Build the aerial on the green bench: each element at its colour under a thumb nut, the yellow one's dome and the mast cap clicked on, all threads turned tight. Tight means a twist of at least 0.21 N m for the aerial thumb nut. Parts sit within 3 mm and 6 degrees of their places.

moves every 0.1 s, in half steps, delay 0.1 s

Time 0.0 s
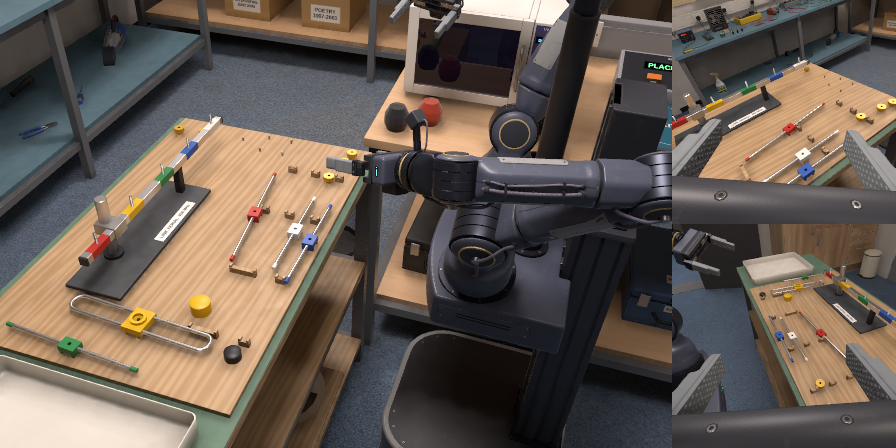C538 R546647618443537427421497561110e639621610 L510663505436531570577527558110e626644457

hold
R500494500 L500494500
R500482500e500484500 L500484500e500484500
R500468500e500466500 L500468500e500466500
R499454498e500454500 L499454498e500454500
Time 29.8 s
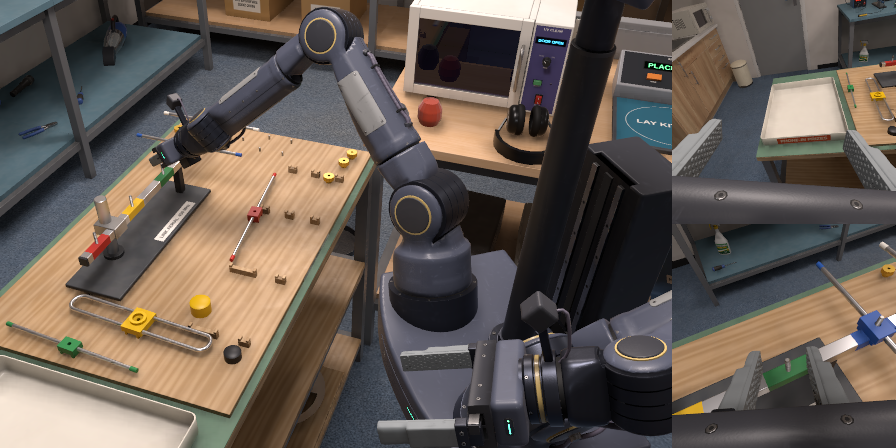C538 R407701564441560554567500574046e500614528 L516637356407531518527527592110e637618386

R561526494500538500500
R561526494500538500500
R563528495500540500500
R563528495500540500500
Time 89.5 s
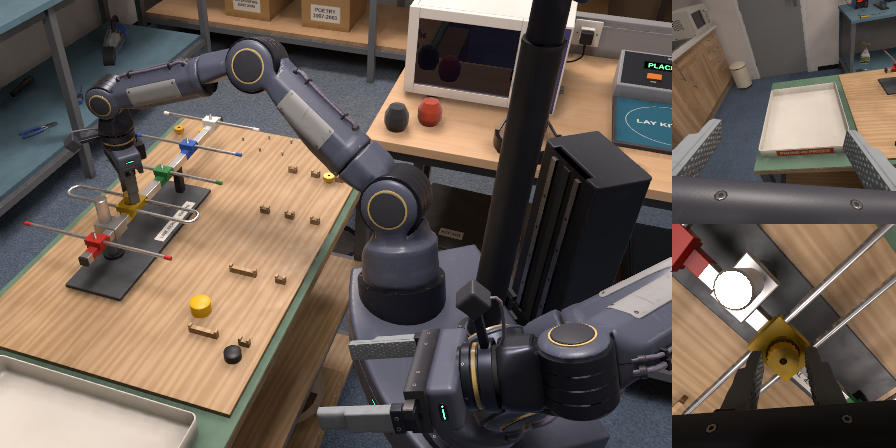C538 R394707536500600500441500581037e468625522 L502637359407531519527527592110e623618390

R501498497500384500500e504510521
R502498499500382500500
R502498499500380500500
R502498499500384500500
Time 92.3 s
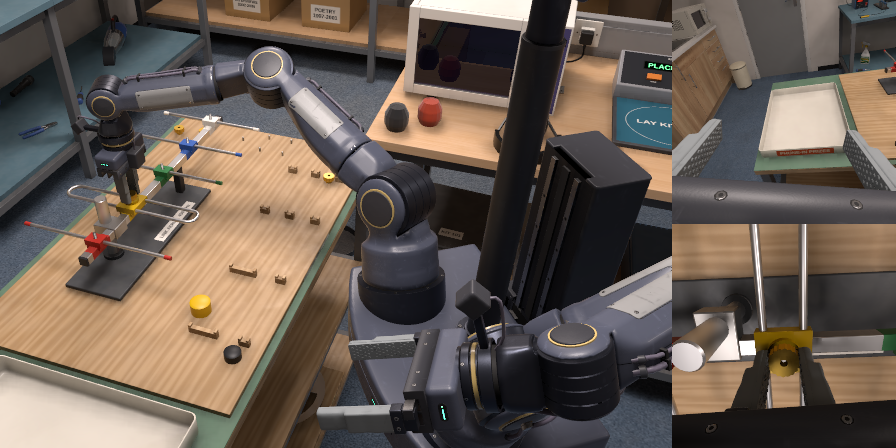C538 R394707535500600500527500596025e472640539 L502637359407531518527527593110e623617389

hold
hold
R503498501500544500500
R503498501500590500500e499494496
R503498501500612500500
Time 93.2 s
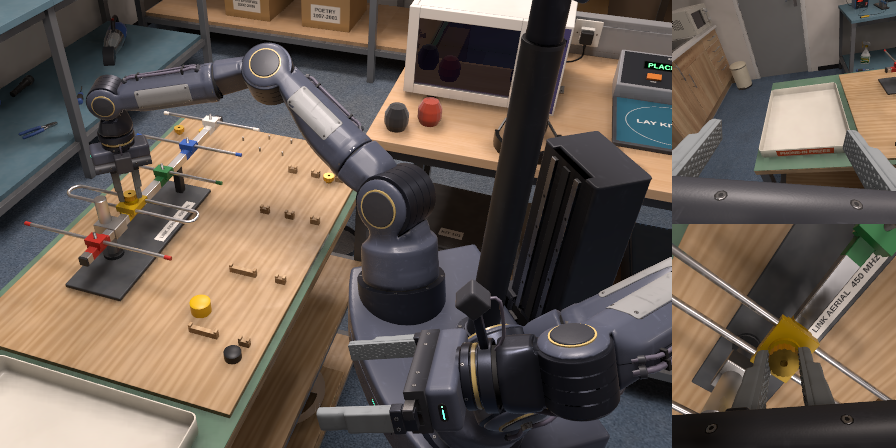C538 R394707535500600499595500530025e471637537 L502637359407531518527527593110e623618390

R504498502502616499500
R504498502502614499500
R504498502502616499500
R504498502502614499500e499490491
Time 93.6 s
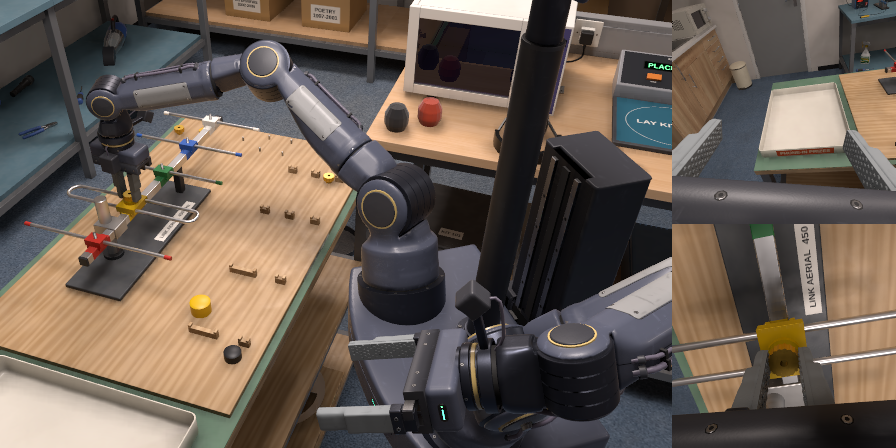C538 R394707535499600499582500443025e471634535 L502637359407531518527527593110e623618390

R504498502502614499500
R506498501502616499500
R506498501500614500500
R506498501499616498500
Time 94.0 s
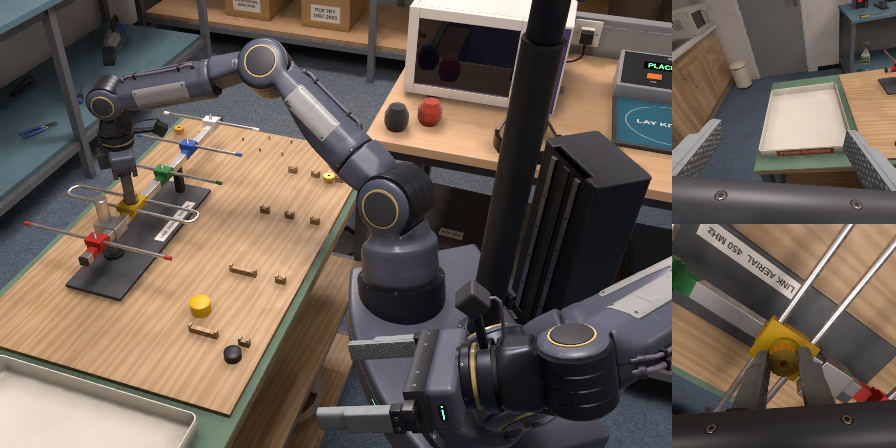C538 R394707535499600500526500403025e471632533 L501637359407531518527527592110e623617389

R506498501499614498500e498494489
R506498501499616498500
R506498501499614498500
R506498501500616500500
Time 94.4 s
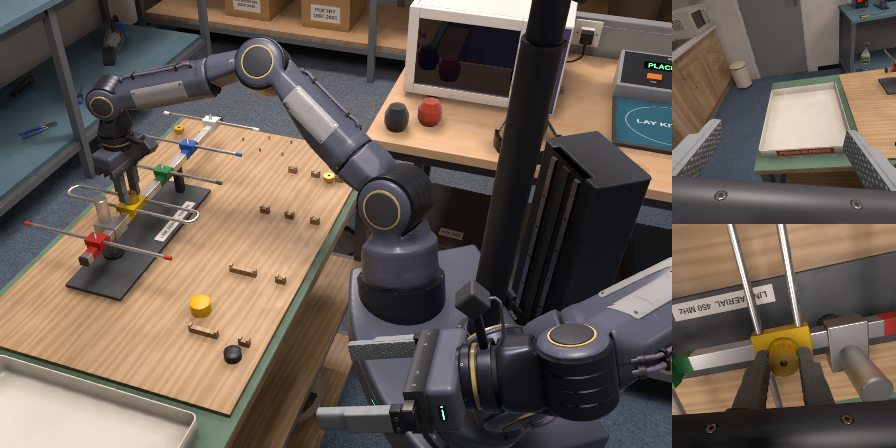C538 R394707535499600500441500420025e470630530 L502637359407531518527527592110e623618390

R506498501500616500500
R504498499500616500500e498492489
R504498499500616500500
R504498499500616500500
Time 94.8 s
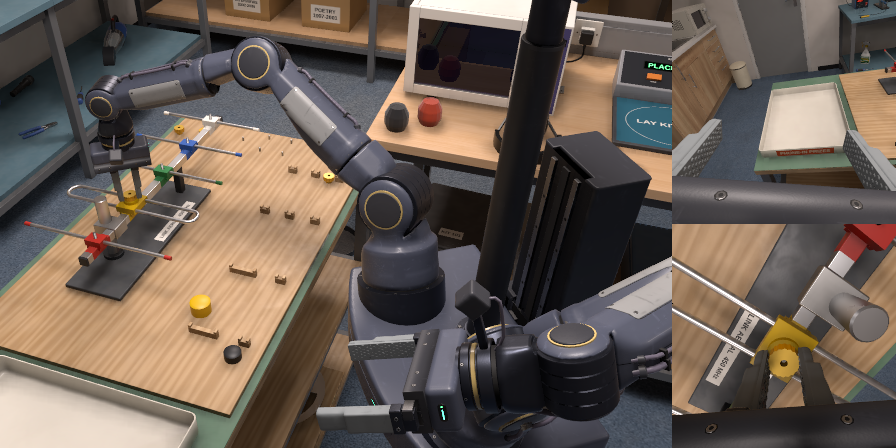C538 R394707536500600500402500478025e469628527 L502637359407531518527527592110e623618390

R504498499500614500500
R504498499500614500500
R504498499500612500500
R503498498500574500500
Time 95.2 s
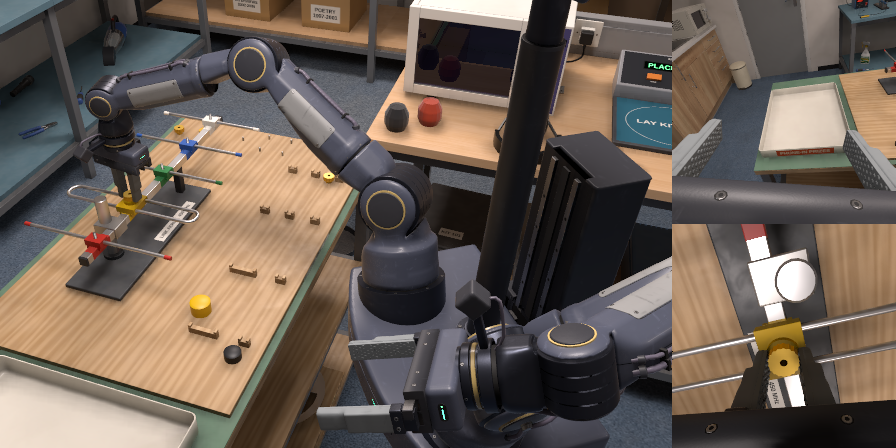C538 R394707536500600500415500553027e468626524 L502637359407531518527527592110e623618390

R503498498500534500500
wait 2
R502498499500502500514
R502496499
hold
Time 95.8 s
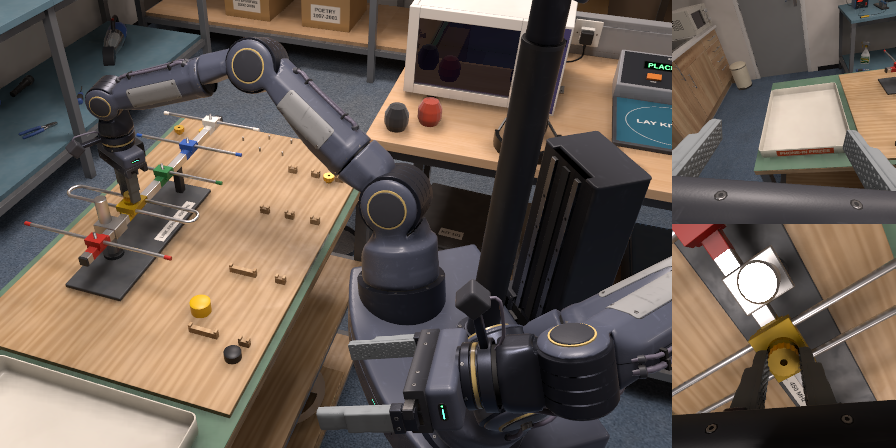C538 R394707536500600500430500571027e468625523 L502637359407531518527527592110e623618390

hold
hold
hold
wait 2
R507476503500498500500e510492508
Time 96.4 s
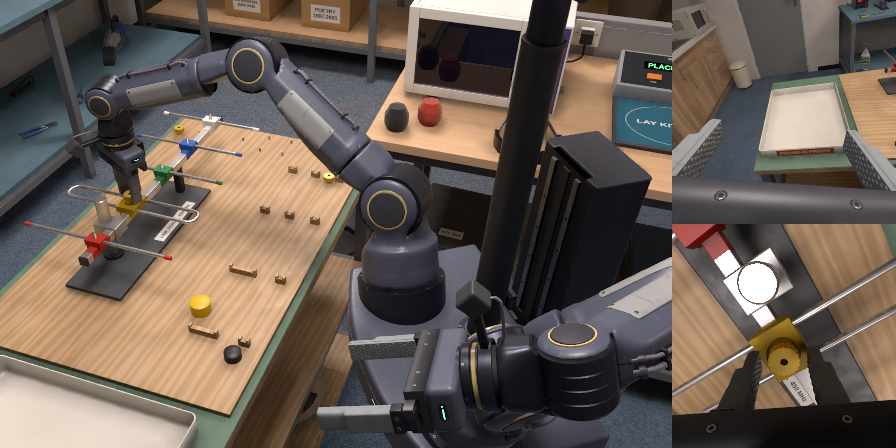C538 R394707536500600500430500571041e468625522 L502637359407531518527527592110e623618390

R516454506500492500500
R536458519500480500500
R558478531500468500500
R568496539500464500500
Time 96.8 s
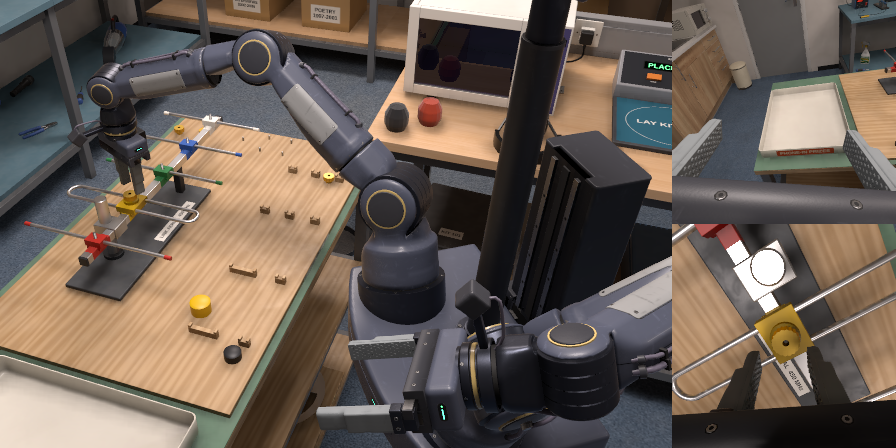C538 R399701538500600500424500565041e474620525 L502637359407531519527527592110e623617389

R572500541500462500507
R571504540500460500500
R571504540500460500500
R571504540499460498500
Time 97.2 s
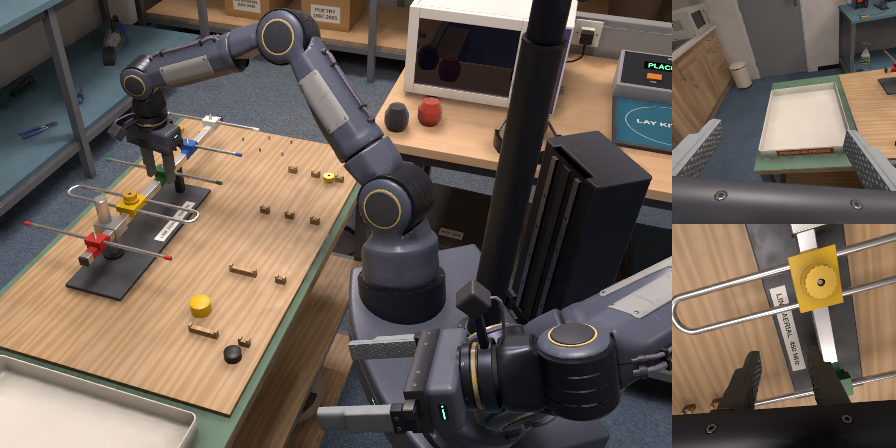C538 R411701545500600500410499544041e483614529 L502637359407531519527527592110e623617389

R571504540499460498500
R570506538500462500500
R571508540500462500500e548484514
R570510538500462500500
